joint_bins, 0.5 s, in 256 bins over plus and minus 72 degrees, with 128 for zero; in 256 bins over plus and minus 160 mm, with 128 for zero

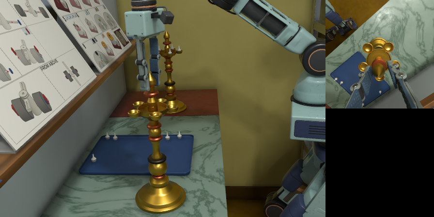R joints -6 51 80 62 -51 99 -101, 462 375 378, 0 1 -100, 19 98 1, 40. Torso joints 364. Base. Camera 110 1185 630, 34 -87 -36, -94 -34 -7

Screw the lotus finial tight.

129 137 143 127 115 136 37 74 129 128 128 128
